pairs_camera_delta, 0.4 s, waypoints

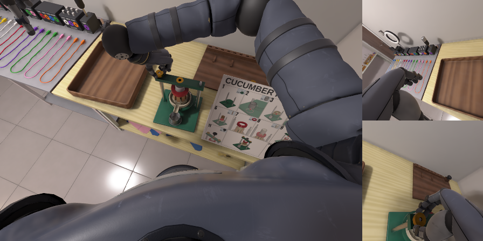R -81 -182 562, 0 40 92, 71 -64 28, 21, tips 15 27 125, 25 63 126, 6 63 125, -10 43 56, -22 42 51. L -368 -252 356, 0 40 92, 46 82 -36, 96, tips 15 12 123, 21 -106 124, 4 -106 125, -13 -107 122, -28 -104 102. Base. Head -12 66. Camera 653, 0 -41 -91

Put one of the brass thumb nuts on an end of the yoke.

R: position x=-1 y=+0 z=+2 rotation rx=-0.2 ry=-0.5 rz=-1.1 grip=+1 thumb thumb_x=+0 thumb_y=-1 thumb_z=+0 index index_x=+0 index_y=+1 index_z=+0 middle middle_x=+0 middle_y=+1 middle_z=+0 ring ring_x=+0 ring_y=+0 ring_z=+0 little little_x=+1 little_y=-2 little_z=+2 | L: position x=+0 y=+0 z=+1 | base forward=+0 left=+0 turn_left=+0.0
